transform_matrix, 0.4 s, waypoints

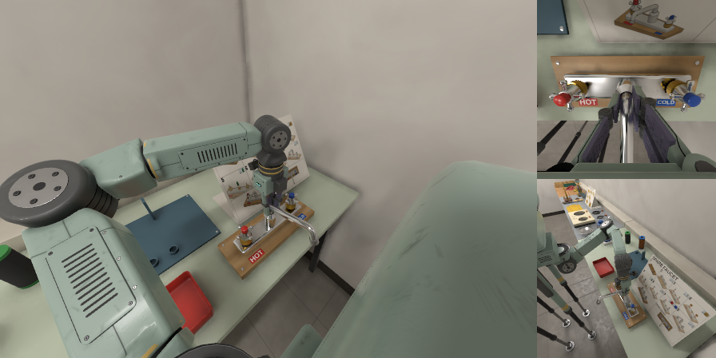R 491 -316 112, 0 1 -100, 0 -100 -1, 18. Base. Camera 220 -59 533, 57 -52 -63, -68 -74 0
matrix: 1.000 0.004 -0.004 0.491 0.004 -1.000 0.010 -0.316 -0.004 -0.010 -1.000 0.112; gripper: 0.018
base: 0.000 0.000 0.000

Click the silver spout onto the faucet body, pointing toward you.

matrix: 1.000 0.005 0.002 0.492 0.005 -1.000 0.004 -0.316 0.002 -0.004 -1.000 0.115; gripper: 0.050
